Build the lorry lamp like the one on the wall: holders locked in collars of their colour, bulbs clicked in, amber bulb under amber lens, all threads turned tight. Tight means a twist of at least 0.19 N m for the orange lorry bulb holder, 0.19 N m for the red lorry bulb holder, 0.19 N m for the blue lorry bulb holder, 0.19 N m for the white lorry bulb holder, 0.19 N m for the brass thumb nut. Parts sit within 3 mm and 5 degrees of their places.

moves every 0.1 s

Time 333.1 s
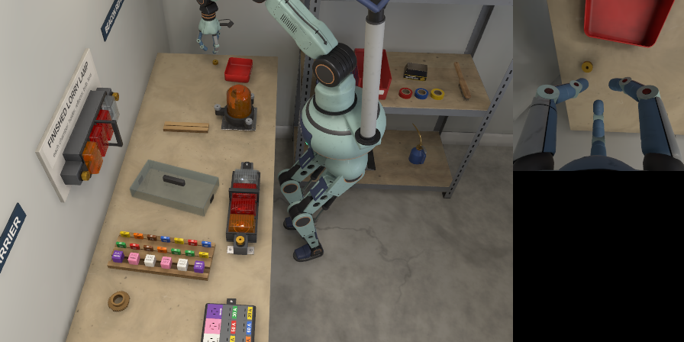C550 R453811691501600500450500413036t500474647i522513646m477513647e507708636

R505529521
R503521508
R501512502
hold
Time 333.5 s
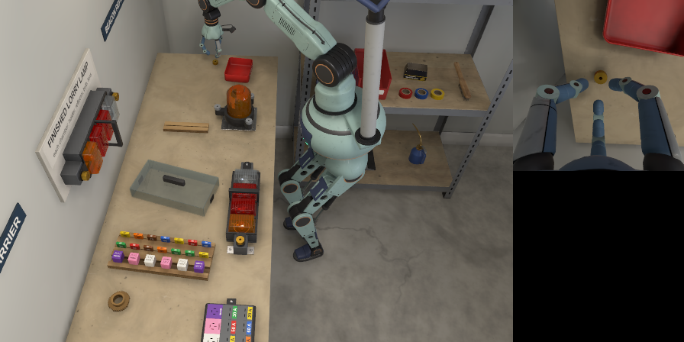C550 R454820696501600500450500413036t500474647i522513646m477513647e506715641

hold
hold
hold
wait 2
R501508498
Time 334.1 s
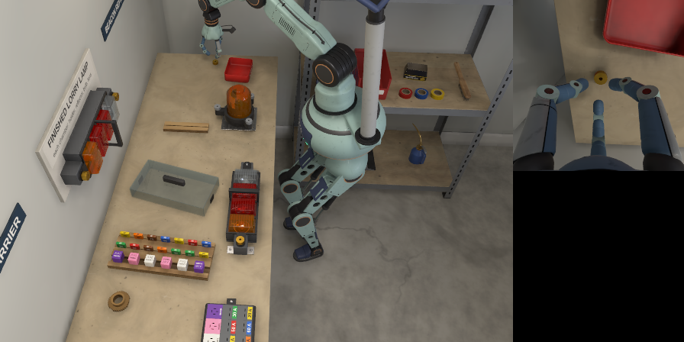C550 R454821696500600500450501413036t500474647i522513646m477513647e506715641

R501516497
R501519497
R501518498499500501500
R501516499
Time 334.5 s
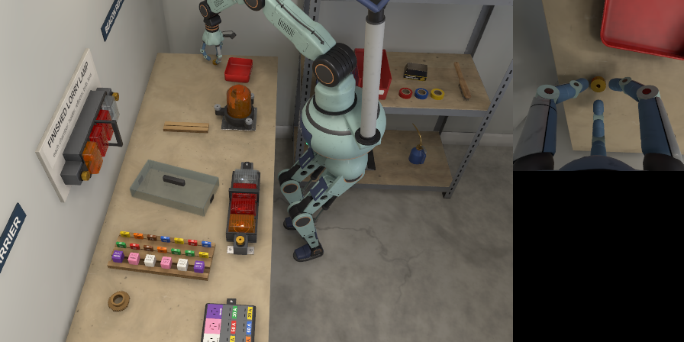C550 R455828695500600500450500413036t500474647i522513646m477513647e505718642

R501513500500500500500
hold
hold
R500500500
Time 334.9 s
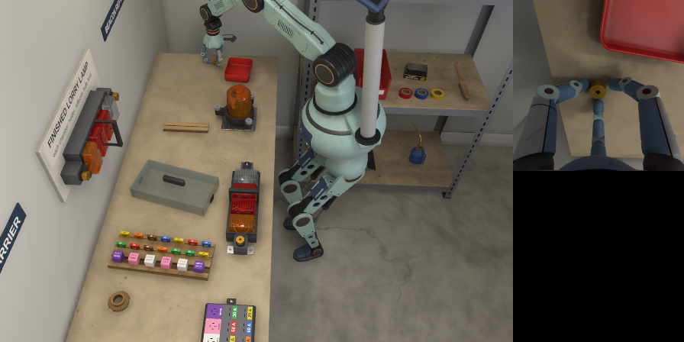C550 R455831695500600500450500413036t500474647i522513646m477513647e504720642

hold
Rt500506500i496497500m505497500
hold
Rt500506500i496497500m505497500
Rt500506500i496497500m505497500
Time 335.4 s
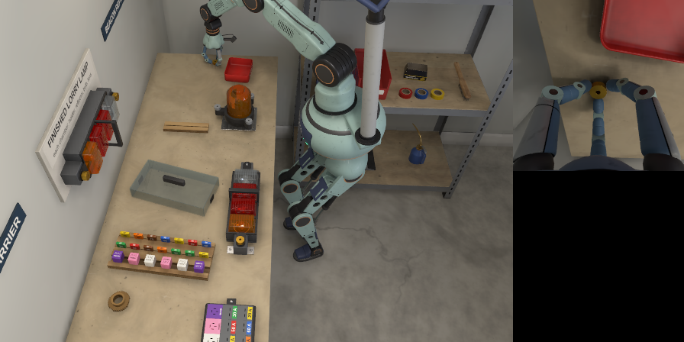C550 R455831695500600500450500413026t500480647i519511647m482511647e504720642

Rt500506500i496498500m505497500
Rt500501499i496498500m501499499
Rt500505498i495497498m506496497
Rt500511494i488493493m513492492
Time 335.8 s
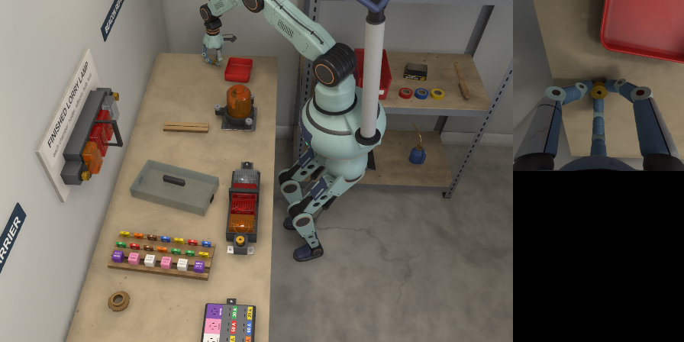C550 R455831695500600500450500413022t500482647i517510647m483510647e504720642

Rt500516492i482490489m520489489
Rt500516492i482489489m520488488
R500499500
R500492499500499500500
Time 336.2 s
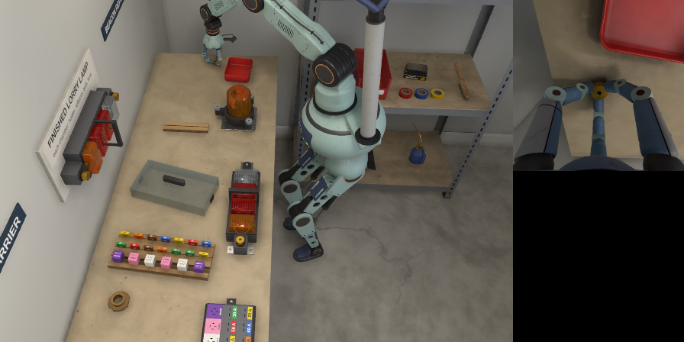C550 R455831695500600500450500413019t500484646i516509646m484509646e504720642

R501483496500497500500
R504475486500490500500m519488489
R506470475500483500500
R508470467500481500500
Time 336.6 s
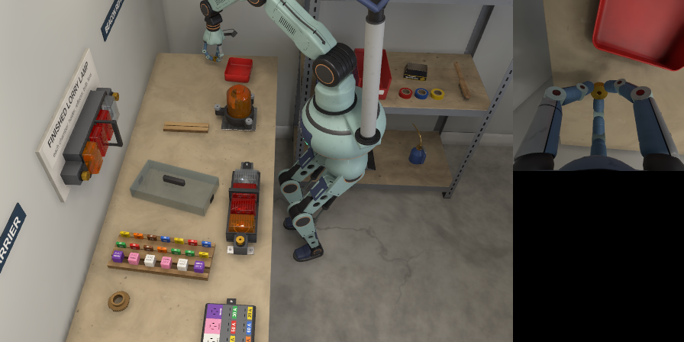C550 R456822689500600500463500407019t500484646i516509646m484509646e506710637

R509472464500480500500
R509475462500479499500
R510477460499479499500
R510478459499479499500
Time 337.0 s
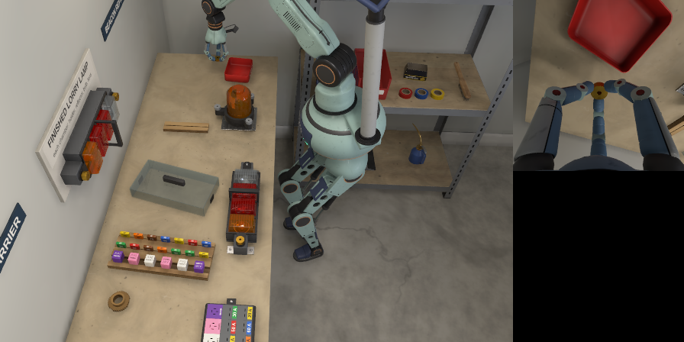C550 R460812675500600501489500401019t500484646i516509646m484509646e511695625

R510479459499479500500
R509480460500480500500
R510481459500480499500
R510482459499480499500
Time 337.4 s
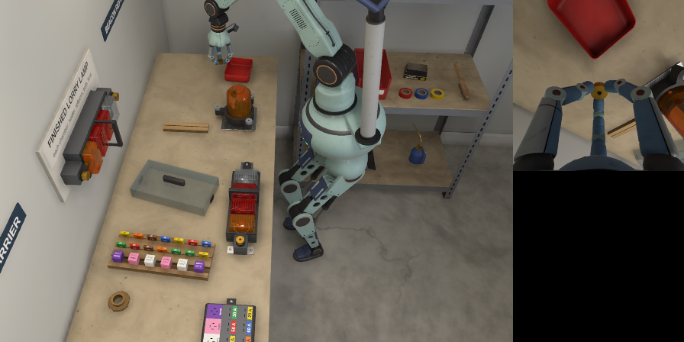C550 R465802655500600501524501403019t500484646i516509646m484509646e518683613

R510483458499480499500i481490489
R510484458499480500500
R511484457499479500500
R511485458500479499500
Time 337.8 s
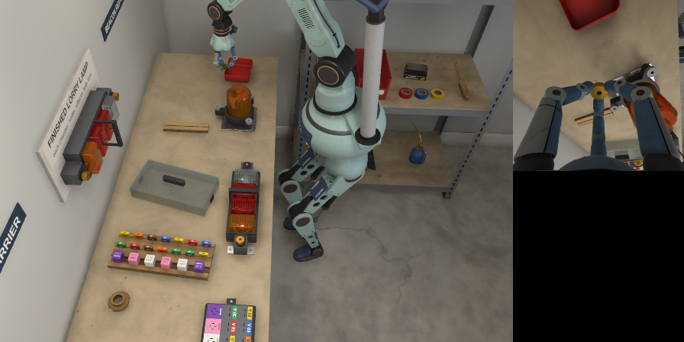C550 R469795637499600500552500415019t500484646i516509646m484509646e526675602

R510485457500480499500
R510486457499480500500
R511487457499480500500
R511488457499479500500
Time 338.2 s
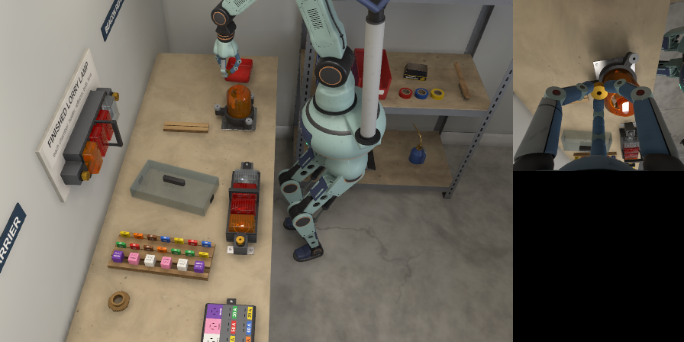C550 R474789618500600500576501435019t500484646i516509646m484509646e536669592

R510488456499479499500
R510489457499480499500
R511490456500480500500
R511491455500480500500
